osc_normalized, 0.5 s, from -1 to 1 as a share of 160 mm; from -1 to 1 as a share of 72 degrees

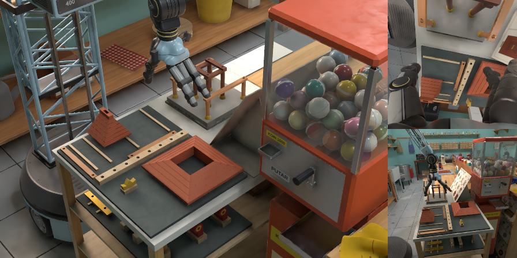R 659 -38 992, 0 -4 -100, 99 12 0, 151, tips 0 -88 176, 30 124 158, 0 86 178, -30 124 157. Camera 1872 -1013 2041, -59 52 -62, 68 74 -2

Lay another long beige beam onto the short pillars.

[0.124, -0.266, -0.054, 0.107, 0.044, 0.406, -0.99, 0.000, 0.000, 0.000, 0.000, 0.000, 0.000, 0.000, 0.000, 0.000, 0.000, 0.000, 0.000]
